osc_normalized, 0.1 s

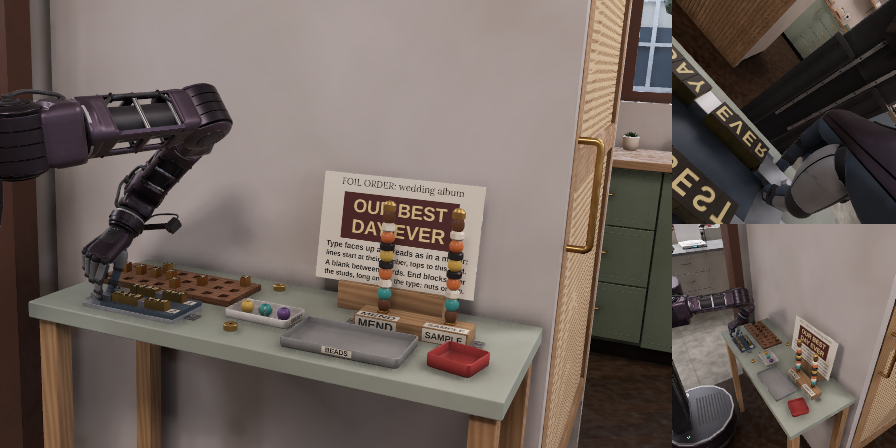R 344 -31 27, -9 13 -99, -98 -16 7, 7, tips 13 25 104, 13 52 105, 6 37 55, -8 35 49, -18 34 45. Base. Camera -601 -1058 462, 84 49 -21, 51 -86 5

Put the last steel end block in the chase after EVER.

[-0.002, -0.001, -0.005, 0.006, -0.023, -0.004, 1.00, 0.000, 0.000, 0.000, 0.000, 0.000, 0.000, 0.000, 0.000, 0.000, 0.000, 0.000, 0.000, 0.000, 0.000, 0.000, 0.000, 0.000, 0.000]
